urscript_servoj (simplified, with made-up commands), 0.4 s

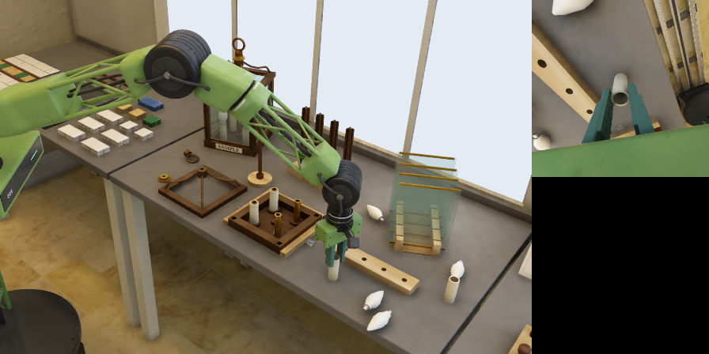R joints 14 63 66 0 50 43, 1052 -252 50, 0 0 -100, -84 -54 0, 24. Torso joints 678. Base. Camera 838 -1357 1029, 3 84 -54, 100 -2 2
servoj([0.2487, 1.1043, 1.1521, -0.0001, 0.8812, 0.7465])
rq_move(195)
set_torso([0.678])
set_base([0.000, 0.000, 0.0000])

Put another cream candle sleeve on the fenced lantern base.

servoj([0.2311, 1.0573, 1.1929, -0.0008, 0.8879, 0.7383])
rq_move(204)
set_base([0.000, 0.000, 0.0001])
